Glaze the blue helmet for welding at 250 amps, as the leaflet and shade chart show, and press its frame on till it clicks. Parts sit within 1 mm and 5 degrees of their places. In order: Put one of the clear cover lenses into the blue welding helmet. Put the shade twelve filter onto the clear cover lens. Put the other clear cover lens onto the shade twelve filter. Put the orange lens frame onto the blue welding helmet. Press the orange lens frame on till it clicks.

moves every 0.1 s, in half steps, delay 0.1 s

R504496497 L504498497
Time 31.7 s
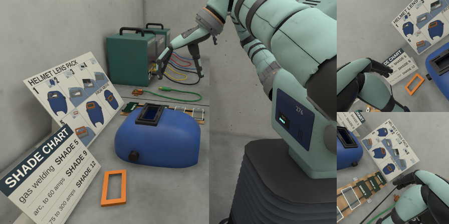C529 R538538481500600500400500492081t513490603i518589604m503590605e603541522 L507538370500600500600500507080t513510603i518411604m503410605e554518304

B500504501
B501514504
B502527509
L501498484 B502539513
B502549516
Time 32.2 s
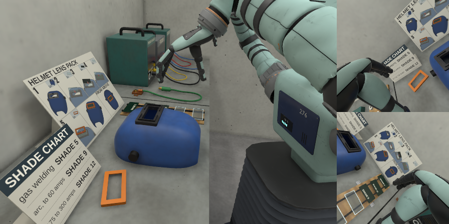C529 R536539472500600500400500490081t513490603i518589604m503590605e600541515 L508538360500600499600500509080t513510603i518411604m503410605e555518296

B503556518
R504496499 B503559519
B503559519
L503496508 B503557518
B503550516
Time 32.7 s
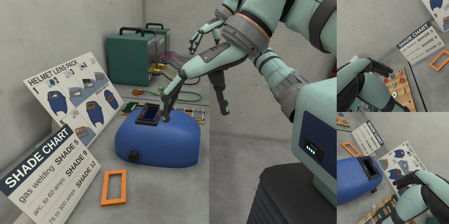C529 R532538432500600500401500483081t513490603i518589604m503590605e594541483 L511538319500600500599500516080t513510603i518411604m503410605e563518261

B502541514
B501530510
B501517505
hold
hold
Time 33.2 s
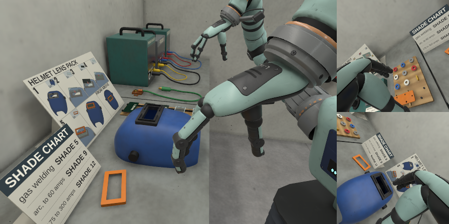C529 R532538410500600501402500480081t513490603i518589604m503590605e591541461 L515538296500600501598500520080t513510603i518411604m503410605e569518239

hold
hold
hold
R506504499t500502501i500498501m500498500
R505520517t500507501i500493501m500492500
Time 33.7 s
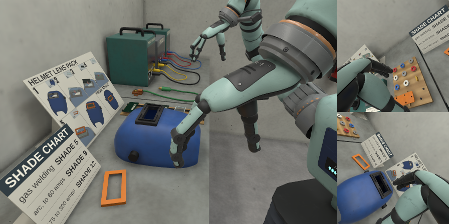C529 R531538412500600500402500480081t513490603i518589604m503590605e590541461 L515538298500600500598500520080t513510603i518411604m503410605e569518239

R504536536500502500500t500511501i500489501m500488500
R506546546500506500500t500507500i500489500m500489500
R508558553500508500500t500505500i500496500m500495500
R509568559500512502500t500501500m500499500
R509574561500514502500t500504500i500499500m500499500
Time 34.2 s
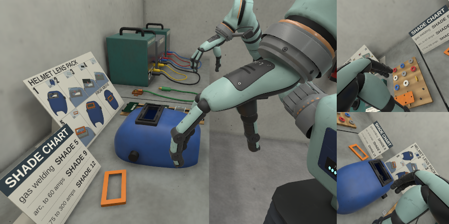C529 R532552424499600500401500485064t513500604i518577605m503577605e601549465 L515538298500600500598500520080t513510603i518411604m503410605e569518239

R509574563500514502500t500503500m500498500
R508572566500516502500i500499500m500499500
R507572564500518502500m500499500
R507574562502518500500
R507574562502518502500
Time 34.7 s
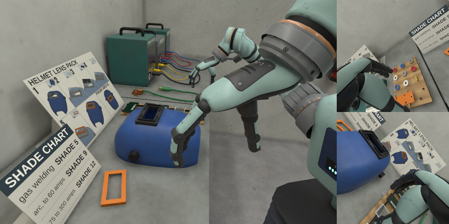C529 R534574442498600500400498500060t513503604i518576606m503576605e616566466 L515538298500600500598500520080t513510603i518411604m503410605e569518239

R509574561500516502500i500499500
R509574561500514502500
R507576560502514502500e521566482
R506578554502512502500e515566479
R505572538e508562478
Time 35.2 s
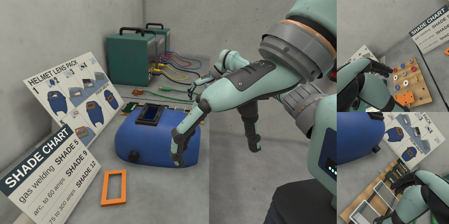C529 R535596460497600500401497514060t513503604i518575605m503576605e625583462 L515538298500600500598500520080t513510603i518411604m503410605e569518239

R504560522502504500500e505550481
R504544509e501536486
R502528502
R502512498
hold
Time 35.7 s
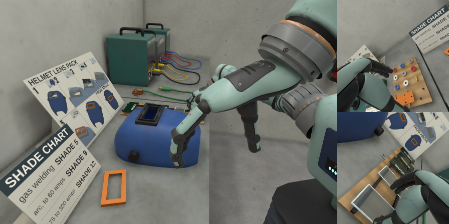C529 R535610464497600501401497517060t513503604i518575605m503576605e627595457 L515538298500600500598500520080t513510603i518411604m503410605e569518239

hold
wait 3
R504492497
hold
hold
R507506507498500500500
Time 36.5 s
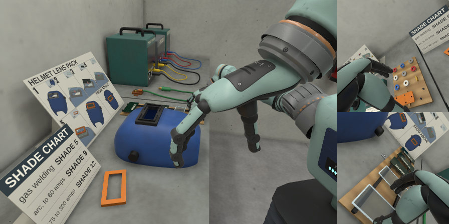C529 R536610464497600501401497517060t513503604i518575605m503576605e628595457 L515538298500600500598500520080t513510603i518411604m503410605e569518239

R510516512
R507520507498498500500
R504520501
R502518500
R502514498
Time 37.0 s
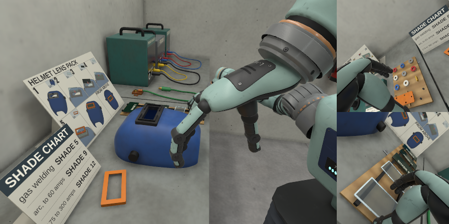C529 R537615466497600500401497516060t513503604i518575605m503576605e629598455 L515538298500600500598500520080t513510603i518411604m503410605e569518239

hold
hold
hold
R502498500502502500500t500505500i500496500m500495500
hold
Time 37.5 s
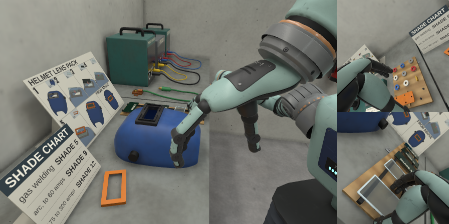C529 R537617466497600500401497516059t513503604i518575605m503576605e629600454 L515538298500600500598500520080t513510603i518411604m503410605e569518239

Rt500505500i500496500m500495500
Rt500505500i500496500m500495500
Rt500505500i500496500m500495500
Rt500499500i500495500m500499500
Rt500502500i500499500
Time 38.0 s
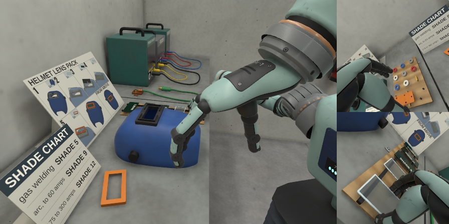C529 R537617466497600500401497517048t513508604i518569606m504569606e629600454 L515538298500600500598500520080t513510603i518411604m503410605e569518239

hold
Rt500504500m500499500
hold
R502494498
R502490498
R502484500
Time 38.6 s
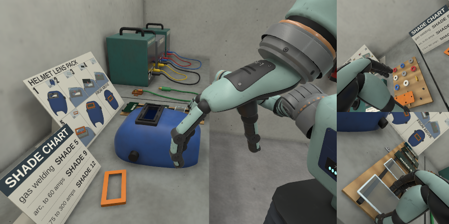C529 R537617466497600500401497517049t513508604i518570606m503570606e629600454 L515538298500600500598500520080t513510603i518411604m503410605e569518239

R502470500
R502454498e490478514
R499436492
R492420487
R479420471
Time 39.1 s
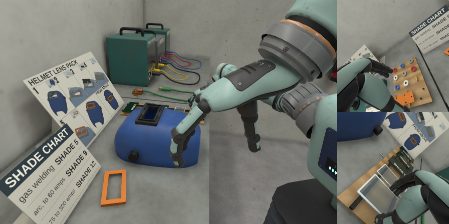C529 R536608465497600501401497517049t513508604i518570606m503570606e628593458 L515538298500600500598500520080t513510603i518411604m503410605e569518239

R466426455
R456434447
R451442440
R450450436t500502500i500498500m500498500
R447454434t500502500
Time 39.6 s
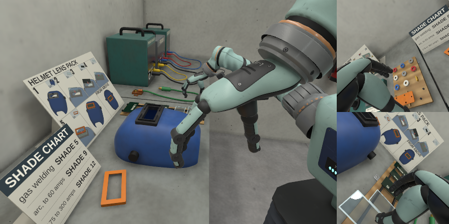C529 R526589453498600501401498517046t513510604i518569606m504569606e616575465 L515538298500600500598500520080t513510603i518411604m503410605e569518239

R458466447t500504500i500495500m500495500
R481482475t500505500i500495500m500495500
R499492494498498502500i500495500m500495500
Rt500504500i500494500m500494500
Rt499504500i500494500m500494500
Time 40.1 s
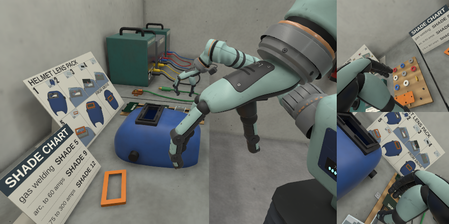C529 R517582443497600500401497516035t513515605i518563606m504563606e605565467 L515538298500600500598500520080t513510603i518411604m503410605e569518239

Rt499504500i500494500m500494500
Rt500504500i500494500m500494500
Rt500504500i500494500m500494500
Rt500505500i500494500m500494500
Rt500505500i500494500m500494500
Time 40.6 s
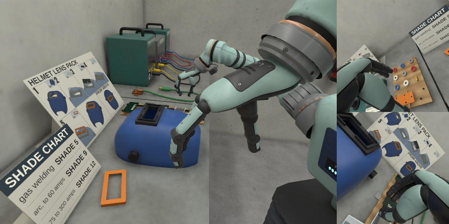C529 R517582443497600500401497516021t513520605i518554606m504554606e605565467 L515538298500600500598500520080t513510603i518411604m503410605e569518239

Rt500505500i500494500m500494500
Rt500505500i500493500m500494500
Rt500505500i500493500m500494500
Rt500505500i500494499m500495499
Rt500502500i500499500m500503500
